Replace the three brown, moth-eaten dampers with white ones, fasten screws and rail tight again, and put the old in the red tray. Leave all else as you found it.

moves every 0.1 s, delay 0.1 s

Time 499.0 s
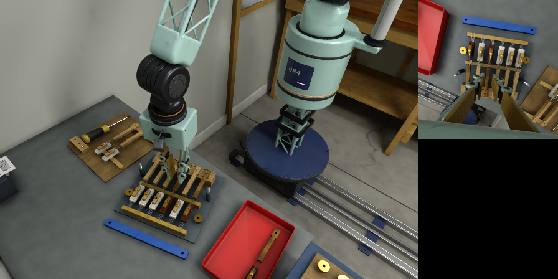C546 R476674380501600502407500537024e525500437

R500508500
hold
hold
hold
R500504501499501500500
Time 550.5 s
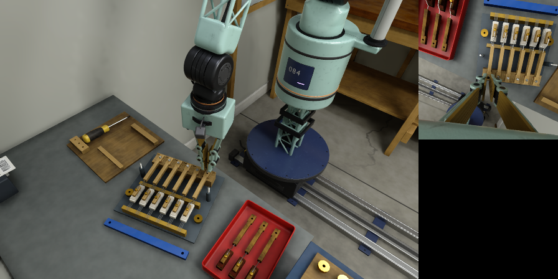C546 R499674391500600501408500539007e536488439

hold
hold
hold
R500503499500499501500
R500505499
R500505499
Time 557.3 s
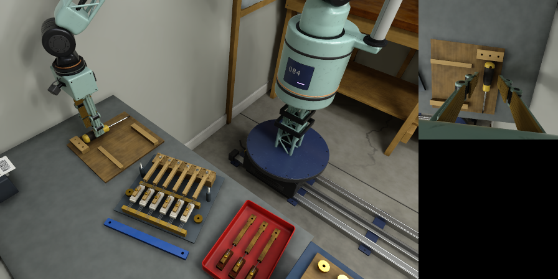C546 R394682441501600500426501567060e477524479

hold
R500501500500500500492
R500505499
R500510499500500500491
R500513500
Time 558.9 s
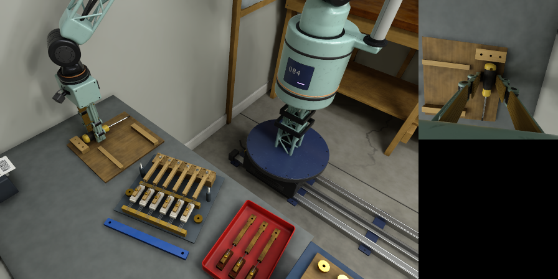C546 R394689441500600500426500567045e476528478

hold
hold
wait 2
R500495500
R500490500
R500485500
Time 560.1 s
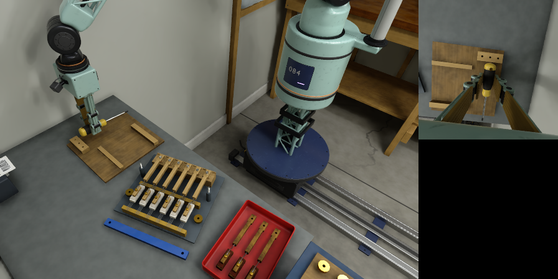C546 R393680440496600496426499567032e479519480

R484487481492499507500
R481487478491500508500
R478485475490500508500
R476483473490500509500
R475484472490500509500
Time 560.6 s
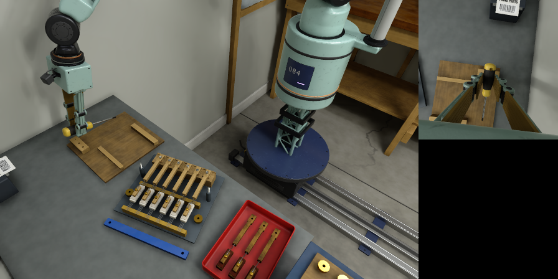C546 R384672429484597483425500567032e481515481

R474484472489500510500
R474485472489500510500
R475485473489500510500
R477486474489500509500
R479487477490500509500
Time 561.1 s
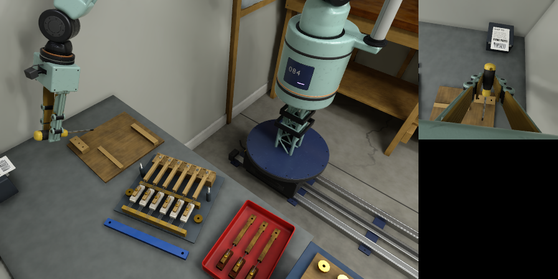C546 R371664414469589466425500567032e481515480

R481488480491499508500
R484490483491500507508
R488495487492500506500
R492499492494500506500
R496507497496500504500
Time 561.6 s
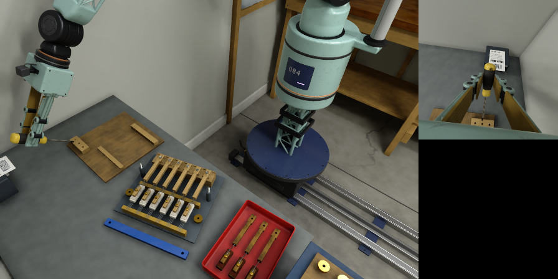C546 R362659403459578453425500566032e480518480

R499514500498500502500
R500516501
R501511501
R505503504502500498500
R508497507504500496500
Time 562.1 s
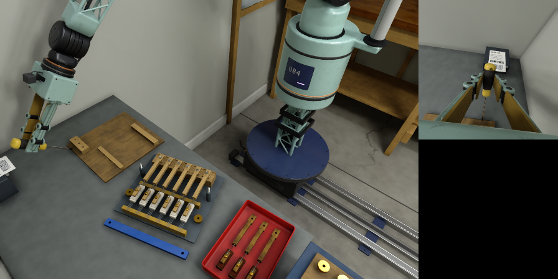C546 R361664403456575450425500566033e478522480

R509492509505500495500
R508492508506500495500
R507493507506500495506
R507493507506500494500
R507492507507500494500
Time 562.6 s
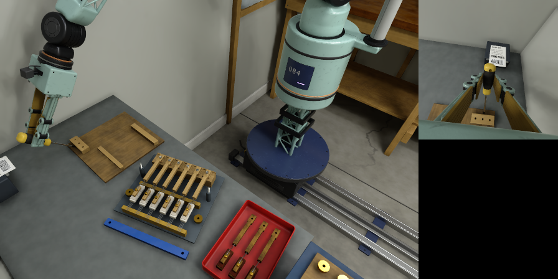C546 R365661407461581457425500566033e480517481

R507491508508500493500
R508490509509500492500
R509490511510500492500
R509490511510500492508
R509492511510500492500
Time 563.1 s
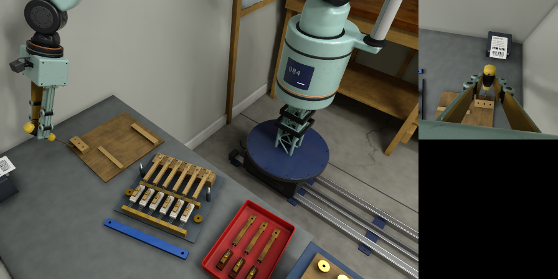C546 R369656412473591469425500566032e482515479

R510493511509500491500
R511494510509500492500
R511494510509500492500
R510496509509500492500
R509497509508500492500
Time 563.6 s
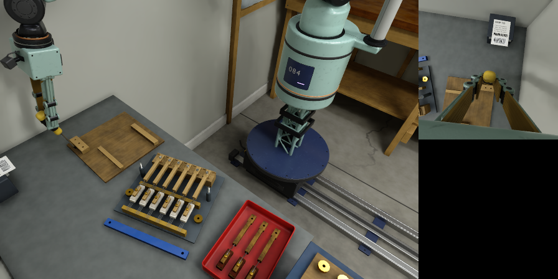C546 R374652418486598485425500567032e482518477

R509499509508499493500
R509498508507499494500
R508499507506500495500
R506500506505500495500
hold
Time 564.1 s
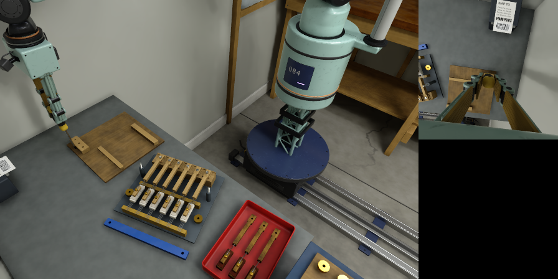C546 R379651423497600498425499566032e480524474

hold
hold
R500500499500500500490
R500500500
hold
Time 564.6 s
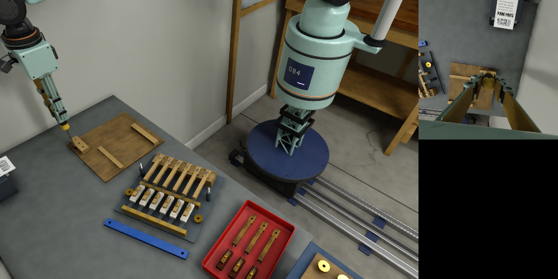C546 R379651424500600501425500566032e479527473

hold
hold
hold
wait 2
R500490500
R500480500500498500500
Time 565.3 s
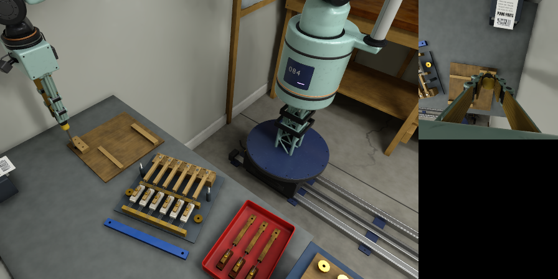C546 R379651424500600500425500566031e479527473

R501467500500488500500
R502461499500477500500
R510460498500469500500
R520467495500465500500
R535481491501463499500
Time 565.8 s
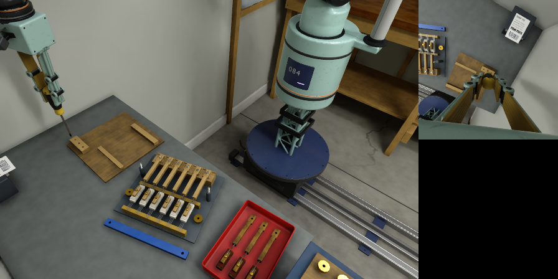C546 R382633423499600499406499533031e483517475

R547492487501463499500
R553499486501462499500
R554498487501462499500
R555499486501463498500
R555499486501463498500
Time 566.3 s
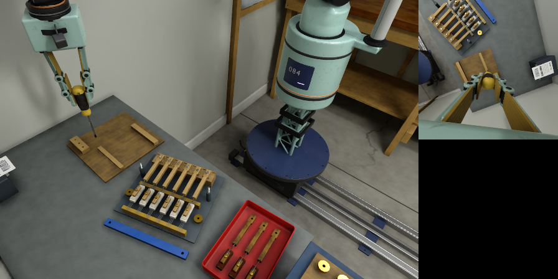C546 R409629416498600500408498462031e500494472

R554499486501462498500
R554499486501462497500
R554499486501462497500
R554500487500462498500
R555500486500462498500
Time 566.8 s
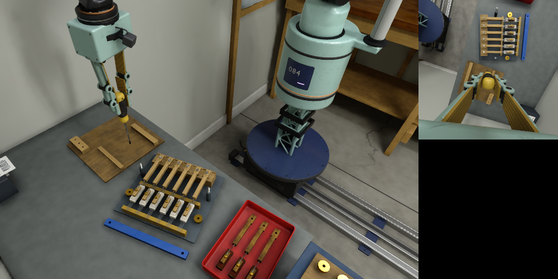C546 R439629409498600500457499410031e517479469

R554499486500463498500
R554499486501463498500
R552501487501463498500
R543508488501464498500
R532515491501467498500
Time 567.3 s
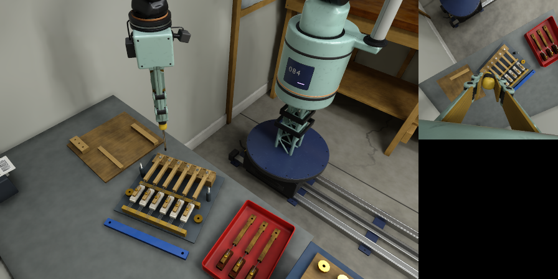C546 R469630402498600499528500404031e534469465

R517518495500477497500
R506515498500488498500
R499509500
R499502500499499499500
hold
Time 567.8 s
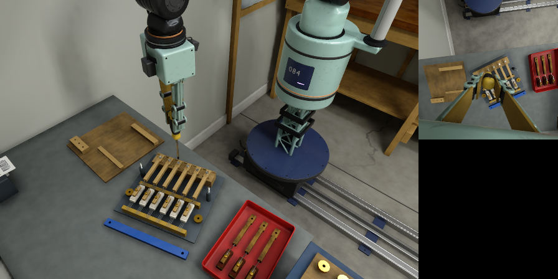C546 R476637401500600500556500417031e535470461

hold
hold
hold
R500504499501500501500
R500508499
R500508498
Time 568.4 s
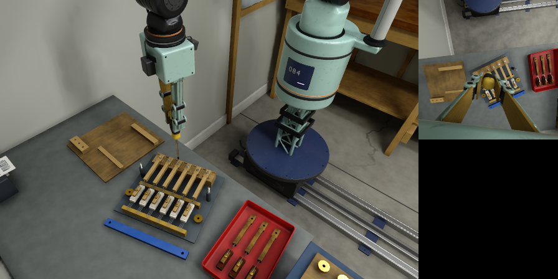C546 R475637400500600500556500417031e535471461

R500506499
R500505500
R500505500
hold
hold
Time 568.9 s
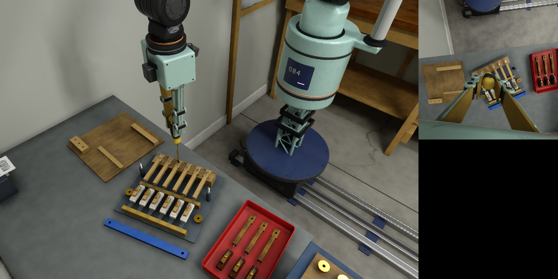C546 R476641400500600500556500417031e534472459

R500502501501517501500
R500502501500535500500
R500503500500541500500
R500503500501541500500
R500503499501540500500
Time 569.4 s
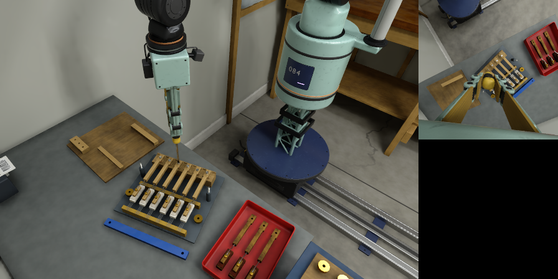C546 R475641400500600499517499401031e534472459

R500503500500540500500
R500503501500541499500
R500503501500541499500
R500503500500541499500
R501503500500541500500
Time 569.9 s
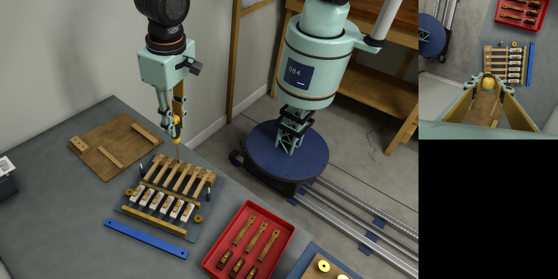C546 R475641400500600500443500418031e534472459

R501503500500541499500
R500503500499540499500
R499503500499541499500
R500503500499541499500
R500503500499540499500
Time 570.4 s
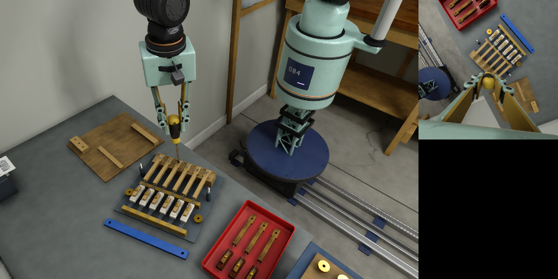C546 R475641400500600501402500481031e534473459

R500503500499540499500
R500503500499541500500
R501503500499541500500
R501503500499540500500
R500503500498540499500
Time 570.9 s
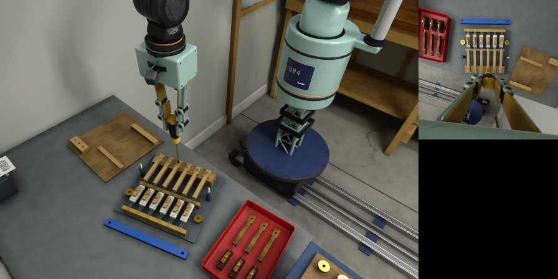C546 R475641400500600501417499556031e534473459

R500503500498541499500
R500503500498541500500
R500503499499541500500
R500503499499541500500
R500503500498540500500
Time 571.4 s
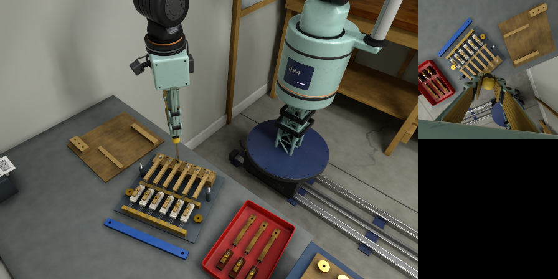C546 R475641400500600501472499596031e533473459

R500503500498540501500
R500503500498541501500
R500503499499540500500
R500503500499539501500
R500503500499539501500
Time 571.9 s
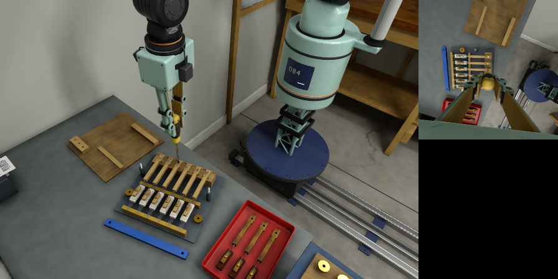C546 R475641400500600501554499584031e533473459

R500503499499540501500
R500503499499539501500
R500503499499539501500
R500503500499539501500
R500503500499539501500
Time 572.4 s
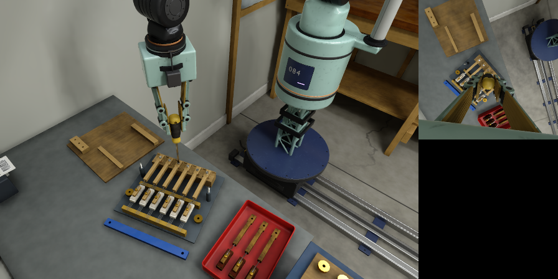C546 R475641400500600501597500525031e534473459

R500503500499539501500
R500503499499539501500
R500503499500538501500
R500503499500526501500
R500503500499510501500
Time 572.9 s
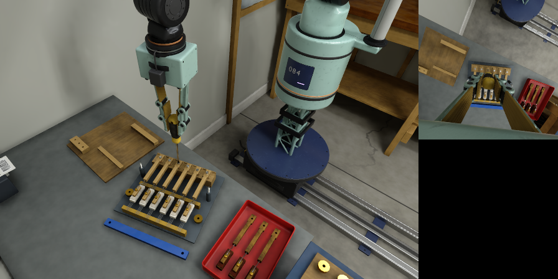C546 R476641400500600501588500453031e534473459

hold
hold
R499498500
R499494500500498501500
R500493500500483501500
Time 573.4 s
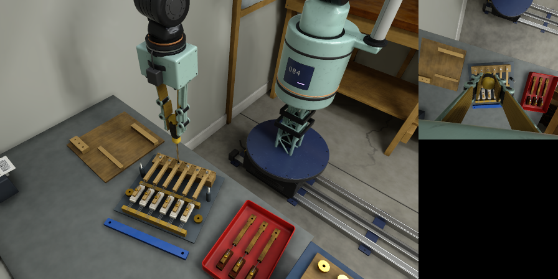C546 R476641400500600500584500445031e534472459

R500497500500467501500
R500500500500461500500
R500500501500461499500
R499499501500461500500
R499499500500461500500
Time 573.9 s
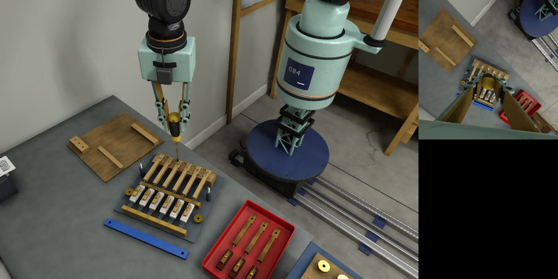C546 R475639400500600500600500499031e534471460

R500500500500460500500
R500500500500460500500
R500500500500461500500
R500500499500461500500
R499500499500460500500
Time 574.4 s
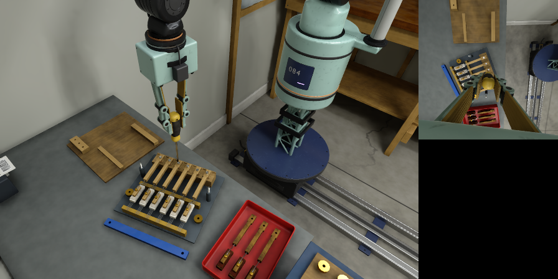C546 R475639400500600499573501569031e534471460

R499499500500460500500
R500500500500460500500
R500500500500460500500
R500500499500461500500
R500500499500461500500
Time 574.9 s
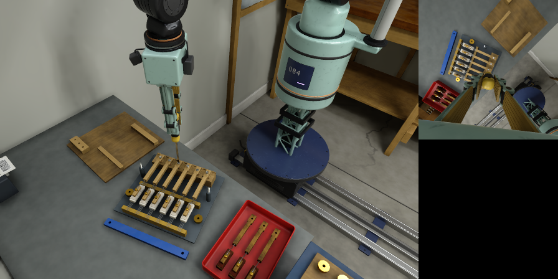C546 R475639400500600499503501600031e534472460

R500500499500460501500
R500500500500460501500
R500499500500461500500
R500500500500460500500
R500500500500460500500
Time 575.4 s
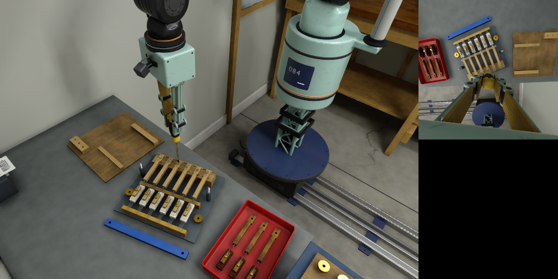C546 R475639400500600500433500574031e534472460

R500500500500460500500
R500500500500460500500
R501500499500461500500
R501500499500461500500
R500500500500460501500
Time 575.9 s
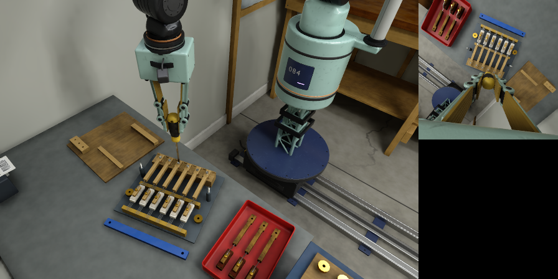C546 R475639400501600500400501506031e534472460

R500499501500460500500
R501499500500460500500
R500500500500460500500
R500500500500460500500
R500500500500461500500
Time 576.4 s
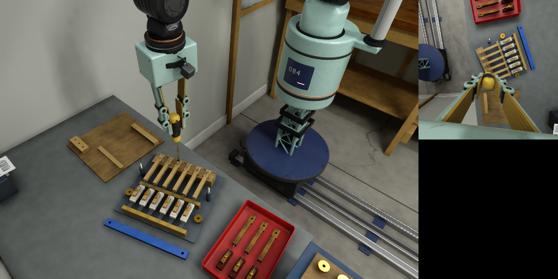C546 R475639400500600500425500434031e534472460

R501500500500464500500
R501500500500479500500
hold
hold
R499500500500500500500
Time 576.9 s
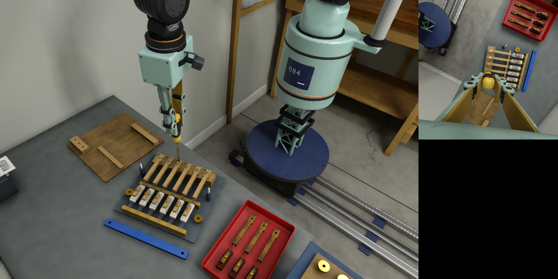C546 R476639400500600500465500406031e534472460

R499501501
R500502501
R500504500
R500506500500502501500
R500505500500517501500
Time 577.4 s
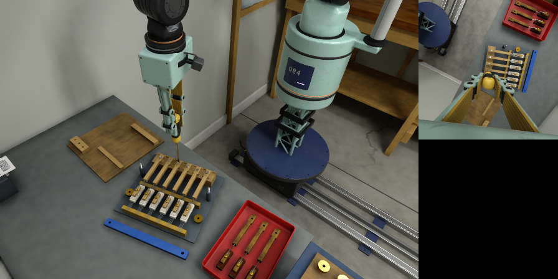C546 R475640400500600500465500406031e534472459

R500503500500532500500
R499502500500539499500
R499502500500540500500
R500502500500540500500
R500502500500540500500
